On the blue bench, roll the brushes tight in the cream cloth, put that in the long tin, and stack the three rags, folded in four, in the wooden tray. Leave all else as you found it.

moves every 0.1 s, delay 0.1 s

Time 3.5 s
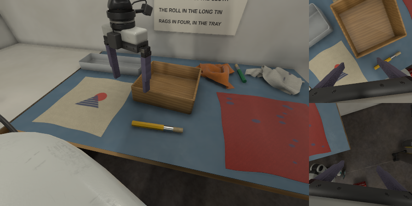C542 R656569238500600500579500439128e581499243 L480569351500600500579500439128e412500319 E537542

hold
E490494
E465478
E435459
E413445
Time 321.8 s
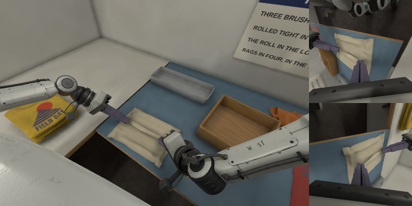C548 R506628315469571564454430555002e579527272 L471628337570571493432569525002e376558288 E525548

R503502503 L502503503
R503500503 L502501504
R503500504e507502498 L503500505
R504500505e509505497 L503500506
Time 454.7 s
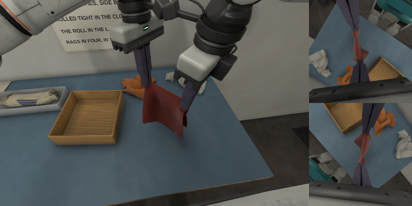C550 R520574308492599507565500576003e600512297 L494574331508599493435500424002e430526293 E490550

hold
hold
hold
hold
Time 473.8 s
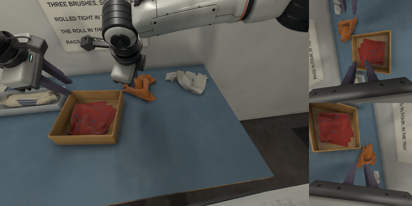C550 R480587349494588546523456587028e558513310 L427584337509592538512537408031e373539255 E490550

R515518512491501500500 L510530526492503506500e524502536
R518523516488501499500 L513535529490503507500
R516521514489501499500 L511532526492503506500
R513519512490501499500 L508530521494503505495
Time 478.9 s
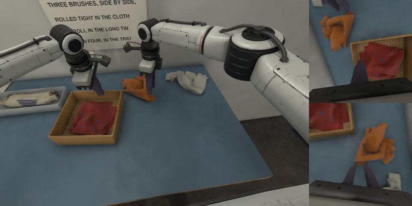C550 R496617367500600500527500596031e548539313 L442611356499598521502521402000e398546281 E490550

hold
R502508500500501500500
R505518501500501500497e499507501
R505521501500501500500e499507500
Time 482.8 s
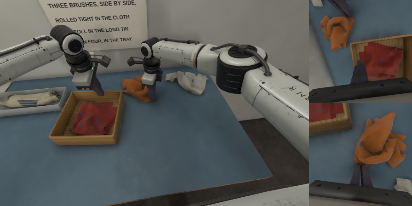C550 R497632367500600500529500596000e545547312 L442611356500598521502521402000e398546281 E490550

hold
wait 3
R501496501
R501489501500500499517
R501486501
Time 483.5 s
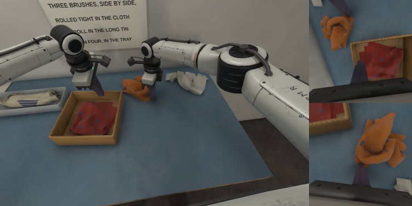C550 R498631368500600500529500596000e546547312 L442611356500598521502521402000e398546281 E490550

R501486501500500500534
R502489503
R502493503
R501496502
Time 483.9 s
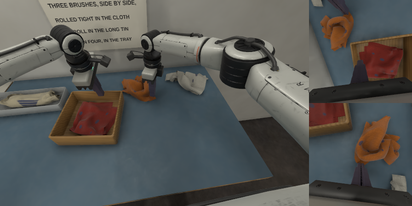C550 R498626368500600500529500596013e547544313 L442611356500598521502521402000e398546281 E490550

hold
hold
hold
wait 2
R497504493500500500505
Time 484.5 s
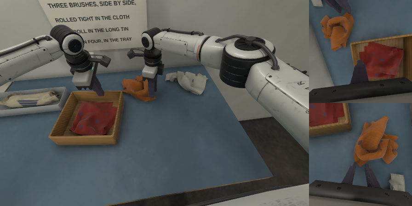C550 R498625369500600500529500596034e547544313 L442611356500598521502521402000e398546281 E490550

R495508487500500500510
R496509488
R497509492
R498509496e500501500
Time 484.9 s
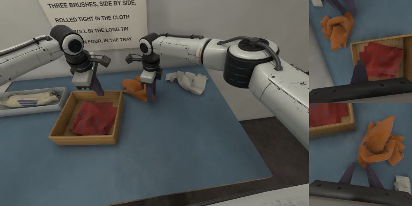C550 R496628364500600500529500596044e549545313 L442611356500598521502521402000e398546281 E490550

R500509499
R500509500
R500508500
R500505500
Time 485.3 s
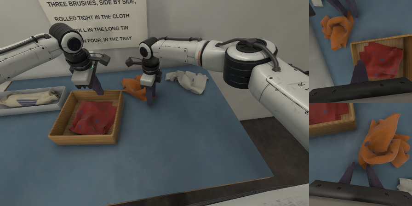C550 R496631364500600500529500596044e549545313 L442610356500598521502521402000e398545281 E490550

hold
hold
R507502497
R515502495
R519502495
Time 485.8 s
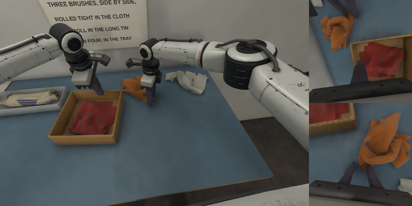C550 R497631364500600500529500596044e550545313 L442610356500598521502521402000e398545281 E490550

R518502495
R518502495
R519502495
R519502495
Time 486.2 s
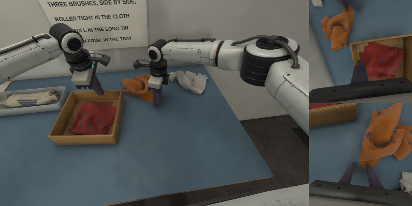C550 R505631361500600501528500596044e560544314 L442610356500598521502521402000e398545281 E490550

R518502495e517494499
R518502495
R517502495
R512502497
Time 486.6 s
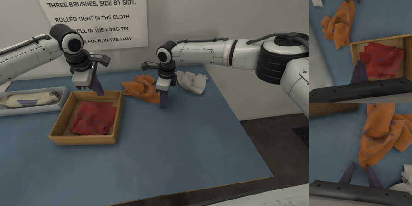C550 R512632359500600500528500596044e568542314 L442611356500598521502521402000e398546281 E490550

hold
hold
hold
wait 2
R501495499
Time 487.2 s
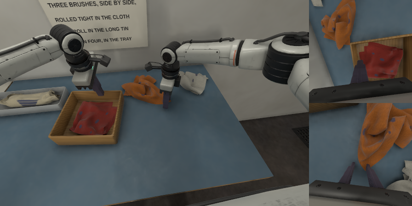C550 R515632359500600500528500596044e571542313 L442611356500598521502521402000e398546281 E490550

R500488500
R498484504
R496484508
R493485514
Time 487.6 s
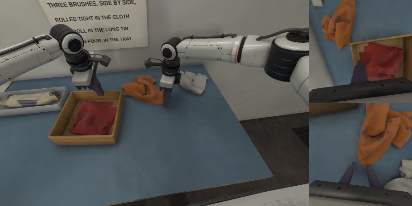C550 R515628359500600500529500596044e571540313 L442611356500598521502521402000e398546281 E490550

R491486517
R494491511
R498497504
hold
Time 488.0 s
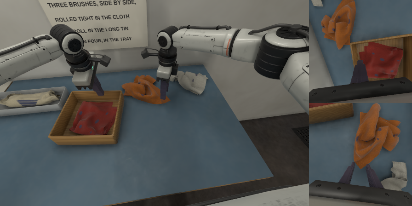C550 R512622365500600499528501596044e565539314 L442611356500598521502521402000e398546281 E490550

hold
R501507502
R501514503500499500500
R500517503
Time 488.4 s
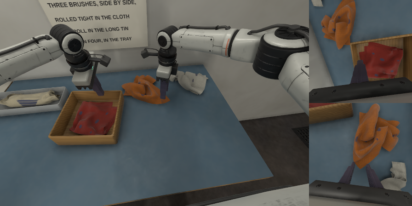C550 R512624366500600500528500596044e563541314 L442611356500598521502521402000e398546281 E490550

R499516503500499500497
R499515504501499500497
R500515503501499500500
R500509502
